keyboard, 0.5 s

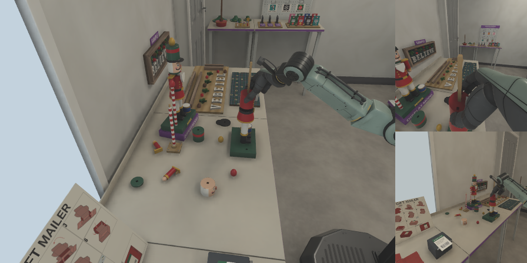R 187 481 865, -53 83 16, 26 -2 97, 49, tips 20 20 149, 31 88 150, 8 89 150, -13 52 68. Base. Camera 739, -2 61 80, 100 3 0

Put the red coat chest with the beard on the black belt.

> f10 x13 thumb 1 -22 4 index 1 10 2 middle 0 10 3
